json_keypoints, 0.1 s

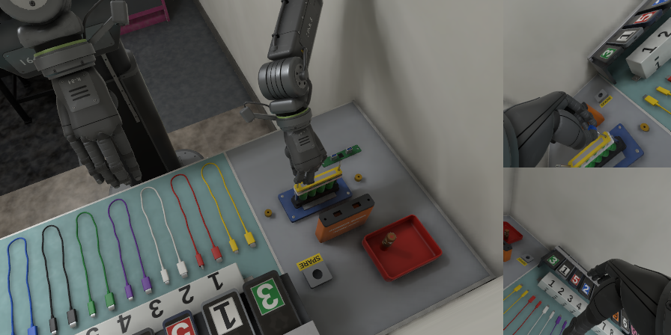R 469 74 379, 0 0 -100, 100 0 0, 81, tips 13 -10 103, 18 89 104, 3 90 105, -11 90 102, -24 88 86. L 494 341 141, 0 1 -100, -100 0 0, 3, tips 13 -30 104, 20 -45 106, 5 -46 105, -9 -35 47, -18 -35 43. Base. Camera 805 147 774, -50 16 -85, 39 92 -6
{"right": {"points": [469.1, 74.6, 499.2, 418.4, 74.5, 379.3, 519.0, 74.5, 379.0], "thumb": [12.5, -10.4, 103.3], "index": [17.8, 89.0, 104.3], "middle": [3.3, 89.6, 105.3], "ring": [-10.6, 89.9, 102.2], "little": [-23.7, 87.8, 85.8]}, "left": {"points": [494.1, 340.4, 260.9, 482.4, 341.2, 140.9, 505.4, 341.3, 140.9], "thumb": [13.1, -29.8, 104.0], "index": [20.3, -45.1, 105.5], "middle": [5.3, -45.7, 105.2], "ring": [-8.5, -35.1, 47.0], "little": [-18.3, -34.8, 43.1]}, "base": [0.0, 0.0, 0.000]}

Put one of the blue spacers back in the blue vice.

{"right": {"points": [468.6, 74.5, 499.3, 418.0, 74.5, 379.4, 518.6, 74.4, 379.2]}, "left": {"points": [493.7, 341.6, 251.9, 483.5, 342.4, 132.0, 503.5, 342.4, 131.9], "thumb": [14.1, -39.7, 100.8], "index": [19.2, -39.8, 103.3], "middle": [4.9, -40.7, 103.0], "ring": [-8.6, -35.3, 46.8], "little": [-18.0, -34.8, 43.1]}, "base": [0.0, -0.1, 0.000]}
